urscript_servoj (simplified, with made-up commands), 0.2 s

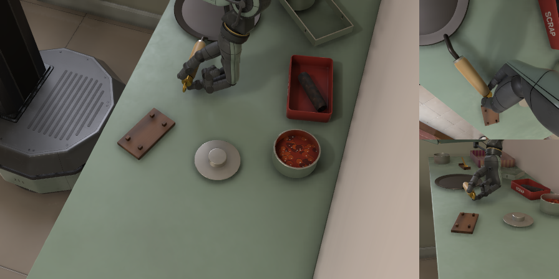R joints 8 56 37 -24 -104 -36, 666 -188 47, -72 -50 -48, 53 5 -85, 9, tips 20 36 149, 21 74 150, 8 55 76, -13 51 68. Torso joints 625. Camera 1009 -949 1122, -19 49 -85, 93 36 0
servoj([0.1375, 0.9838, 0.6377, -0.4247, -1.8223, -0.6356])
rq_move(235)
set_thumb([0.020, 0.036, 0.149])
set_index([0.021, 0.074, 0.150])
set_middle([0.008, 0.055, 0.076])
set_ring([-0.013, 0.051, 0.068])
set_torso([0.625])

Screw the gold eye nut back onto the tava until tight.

servoj([0.1365, 0.9846, 0.6392, -0.4248, -1.8244, -0.6355])
rq_move(233)
set_thumb([0.020, 0.035, 0.148])
set_index([0.021, 0.075, 0.150])
set_middle([0.008, 0.054, 0.076])
set_ring([-0.013, 0.050, 0.068])
